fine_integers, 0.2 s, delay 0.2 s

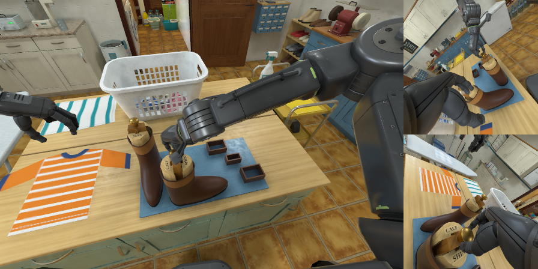R 420 45 323, 0 0 -100, 71 71 0, 15, tips 13 20 105, 14 57 105, 5 37 59, -8 35 53, -18 34 47. L 434 319 419, -1 0 -100, -37 93 0, 52, tips 13 -7 105, 20 -72 105, 6 -72 105, -8 -34 55, -18 -33 50. Base. Head -6 48. Camera 133 -6 716, 66 -7 -74, -10 -100 0
42041,4510,32310,11972,29016,11,1503,1278,1971,10512,1422,5737,10533,512,3730,5907,-798,3511,5258,-1784,3360,4708,43398,31912,41944,5989,-30777,-55,5197,1268,-714,10461,1966,-7188,10536,556,-7153,10518,-810,-3374,5548,-1829,-3270,4995,0,0,0,-994,8373

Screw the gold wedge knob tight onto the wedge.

42015,4526,32328,11980,29008,-6,2205,1274,1521,10464,1305,6280,10541,511,3730,5873,-802,3512,5225,-1737,3361,4621,43374,31934,41947,5990,-30779,-61,5242,1283,-712,10459,1964,-7202,10536,552,-7197,10514,-811,-3385,5499,-1817,-3263,4992,-4,9,2,-978,8366
